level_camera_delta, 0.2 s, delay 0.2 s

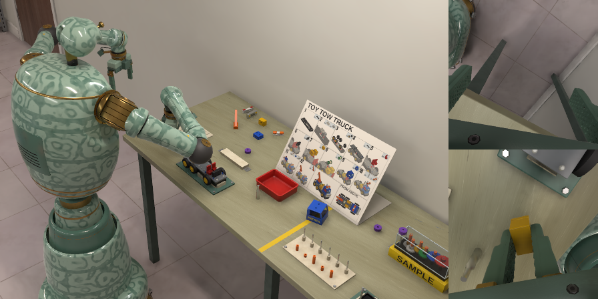R -202 1337 1920, 1 100 0, -14 0 -99, 19. L -459 1259 2268, 0 100 0, 50 0 87, 110. Base. Camera 1410, 0 58 81, 100 0 0

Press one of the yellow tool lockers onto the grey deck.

R557468451500535501481 L500500500 B500500500
